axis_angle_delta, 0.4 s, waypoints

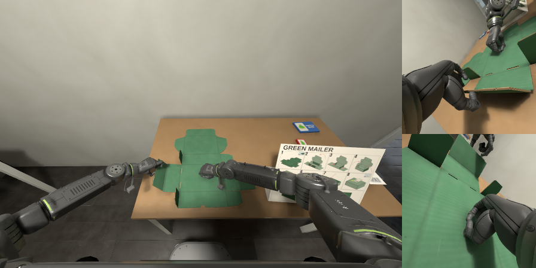R 465 -17 -2, 6 12 -99, 41 90 14, 0, tips 12 31 87, 17 38 89, 5 38 53, -8 36 47, -19 35 43. L 468 220 76, 25 -31 -92, -56 73 -40, 20, tips 15 -17 89, 14 -63 91, 5 -37 63, -9 -34 56, -18 -33 50. Base. Head 0 47. Camera 129 1 710, 68 0 -73, 0 -100 0

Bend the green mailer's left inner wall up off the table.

right position: -0.2 -0.1 -1.1; rotation: -0.71 0.33 -0.63 0.1; thumb: 0.5 1.6 -0.8; index: 0.3 -1.4 -1.2; middle: 0.0 0.0 0.1; ring: 0.0 0.0 0.0; little: 0.0 0.0 0.0
left position: 0.3 -5.7 4.8; rotation: -0.97 0.07 0.22 0.6; gripper: 1.8; thumb: 0.3 -0.2 0.1; index: 0.0 0.0 0.0; middle: 0.0 0.0 0.0; little: 0.0 0.0 0.0
base: 0.0 0.0 0.0
